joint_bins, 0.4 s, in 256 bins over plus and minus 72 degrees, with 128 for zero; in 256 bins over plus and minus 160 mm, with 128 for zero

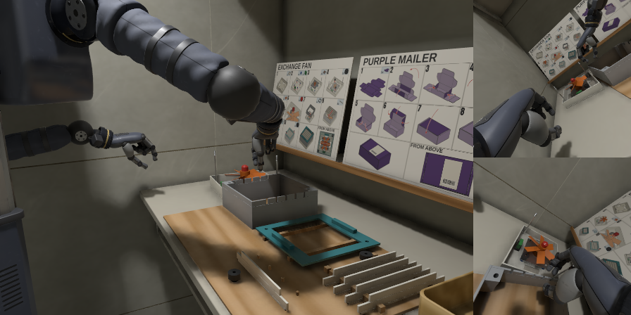R joints 10 61 -25 98 80 -39 -29, 505 -333 926, 12 9 -99, 79 60 15, 23, tips 15 28 124, 23 66 126, 6 66 126, -9 40 66, -21 39 59. L joints -25 9 -33 124 -17 -29 10, 369 -5 929, 47 -24 -85, -75 39 -53, 12, tips 15 -28 124, 15 -66 125, 6 -44 74, -10 -40 66, -21 -40 59. Torso joints 821. Base. Camera -427 -875 1189, 81 54 -22, 55 -83 -3

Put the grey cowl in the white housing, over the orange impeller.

88 137 166 110 199 110 41 62 128 128 128 128 128 128 128 128 128 128 128 128 128 128 128 128 128 128 128 128 128 128 31 128 128 128 128 128 128 128 128 128 128 128 128 128 128 128 128 128 128 128
